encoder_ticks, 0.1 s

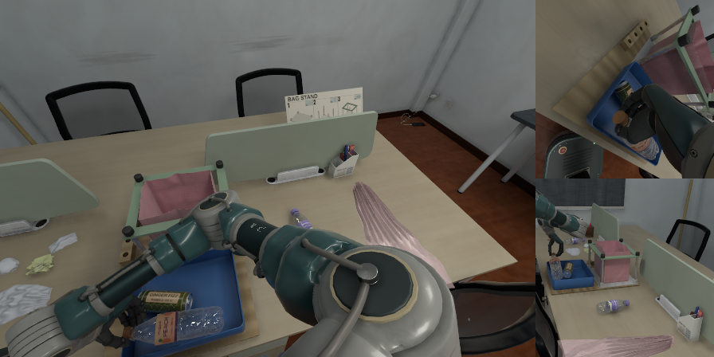R joints 60 12 -88 94 45 -106 110, 437 56 882, -33 -1 -94, 80 -54 -28, 23, tips 14 25 124, 21 64 125, 4 62 125, -13 62 121, -27 59 109. Torso joints 790. Base. Head -50 45. Camera 107 -63 1514, 45 -54 -71, -76 -64 0
2725,2179,1046,3121,2555,847,3300,23,14,25,124,21,64,125,4,62,125,-13,62,121,-27,59,109,790,0,0,2048,1481,2560

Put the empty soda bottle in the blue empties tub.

2710,2151,1014,3054,2539,894,3315,8,17,42,120,20,53,122,5,57,124,-13,62,121,-27,59,109,790,0,0,2048,1481,2560
